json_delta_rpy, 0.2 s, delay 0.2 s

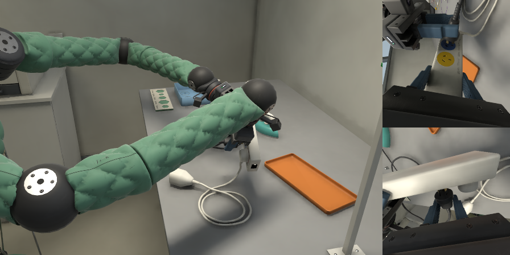R 787 358 135, -41 34 -85, 36 -79 -49, 30. L 812 454 167, 84 -39 -38, -19 44 -88, 68. Camera 1001 -460 610, -33 83 -46, 93 37 0

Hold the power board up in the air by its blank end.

{"right": {"position": {"x": 3.1, "y": 1.4, "z": 0.6}, "grip": 0.00}, "left": {"position": {"x": 1.2, "y": -0.2, "z": -0.5}, "grip": 0.52}}
